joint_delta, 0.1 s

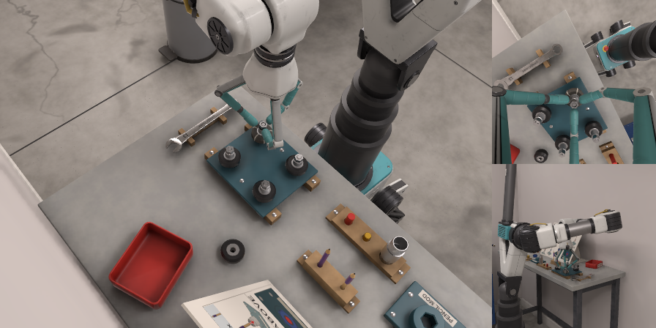R joints 110 29 -100 120 -82 81 146, 370 -10 35, 0 0 -100, -56 83 0, 20, tips 0 -16 167, 14 8 167, -14 8 167. Torso joints 264. Camera 720 312 705, -36 -37 -86, -77 63 6

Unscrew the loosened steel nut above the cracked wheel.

R500500500499501500502492t500505500i496497500m504497500
